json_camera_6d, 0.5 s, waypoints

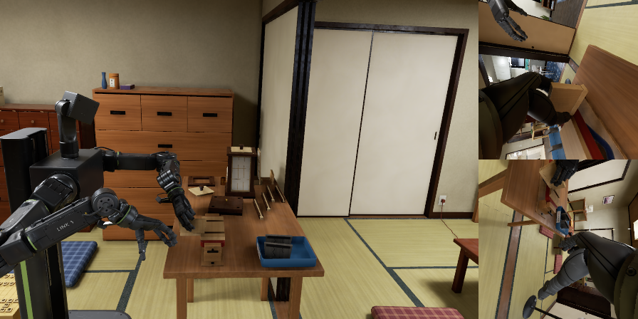R -234 258 1016, 42 90 -11, 61 -19 77, 81, tips 13 -10 103, 18 89 104, 3 90 105, -11 90 102, -24 88 86. L -179 246 1330, 56 80 24, -9 -23 97, 31, tips 12 -17 104, 20 -61 105, 5 -61 105, -8 -34 55, -18 -34 48. Base. Camera 1492, 4 -96 -27
{"right": {"position": [-0.234, 0.258, 1.016], "rotation": [-0.669, 0.390, 0.633, 0.613, -0.192, 0.766], "gripper": 0.081, "thumb": [0.013, -0.010, 0.103], "index": [0.018, 0.089, 0.104], "middle": [0.003, 0.090, 0.105], "ring": [-0.011, 0.090, 0.102], "little": [-0.024, 0.088, 0.086]}, "left": {"position": [-0.179, 0.246, 1.330], "rotation": [-0.827, 0.560, 0.054, -0.090, -0.227, 0.970], "gripper": 0.031, "thumb": [0.012, -0.017, 0.104], "index": [0.020, -0.061, 0.105], "middle": [0.005, -0.061, 0.105], "ring": [-0.008, -0.034, 0.055], "little": [-0.018, -0.034, 0.048]}, "base": [0.000, 0.000, 0.000]}

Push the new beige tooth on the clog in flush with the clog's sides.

{"right": {"position": [-0.234, 0.258, 1.016], "rotation": [-0.669, 0.390, 0.633, 0.613, -0.192, 0.766], "gripper": 0.081, "thumb": [0.013, -0.010, 0.103], "index": [0.018, 0.089, 0.104], "middle": [0.003, 0.090, 0.105], "ring": [-0.011, 0.090, 0.102], "little": [-0.024, 0.088, 0.086]}, "left": {"position": [-0.218, 0.246, 1.328], "rotation": [-0.819, 0.571, 0.060, -0.089, -0.230, 0.969], "gripper": 0.032, "thumb": [0.012, -0.017, 0.105], "index": [0.020, -0.062, 0.105], "middle": [0.005, -0.061, 0.105], "ring": [-0.008, -0.034, 0.055], "little": [-0.017, -0.033, 0.050]}, "base": [0.000, 0.000, 0.000]}
